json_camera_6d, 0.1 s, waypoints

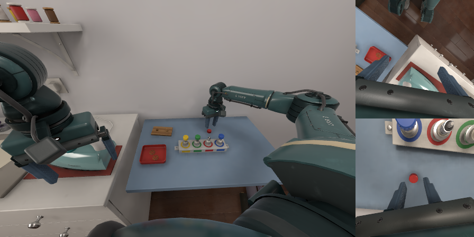R 186 36 670, 0 80 60, -93 23 -30, 38. L -215 107 275, 0 79 61, -88 29 -38, 110. Base. Camera 499, 0 -79 -61
{"right": {"position": [0.186, 0.036, 0.670], "rotation": [0.377, 0.556, -0.741, -0.926, 0.229, -0.299], "gripper": 0.038}, "left": {"position": [-0.215, 0.107, 0.275], "rotation": [0.476, 0.534, -0.699, -0.879, 0.289, -0.379], "gripper": 0.110}, "base": [0.000, 0.000, 0.000]}

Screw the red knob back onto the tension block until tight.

{"right": {"position": [0.188, 0.051, 0.690], "rotation": [0.369, 0.563, -0.739, -0.929, 0.226, -0.292], "gripper": 0.038}, "left": {"position": [-0.214, 0.107, 0.275], "rotation": [0.477, 0.533, -0.699, -0.879, 0.289, -0.379], "gripper": 0.110}, "base": [0.000, 0.000, 0.000]}
